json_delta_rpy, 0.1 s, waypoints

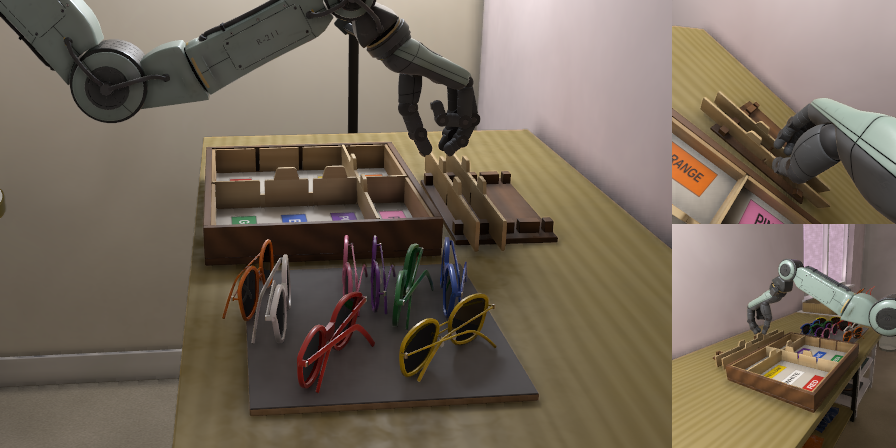R 783 -28 108, 7 -3 -100, 100 5 6, 14, tips 19 40 148, 31 72 150, 8 73 150, -14 49 80. Base. Camera 426 -1301 467, 15 93 -35, 99 -16 0

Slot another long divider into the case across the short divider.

{"arm": {"position": {"x": 48.1, "y": -4.2, "z": -5.2}, "rotation": {"roll": 1.3, "pitch": -0.1, "yaw": -6.2}, "thumb": {"thumb_x": -0.1, "thumb_y": -0.2, "thumb_z": 0.0}, "index": {"index_x": 0.0, "index_y": 0.8, "index_z": -0.1}, "ring": {"ring_x": 0.0, "ring_y": 0.2, "ring_z": -0.5}}, "base": {"forward": 0.5, "left": 0.0, "turn_left": 0.0}}
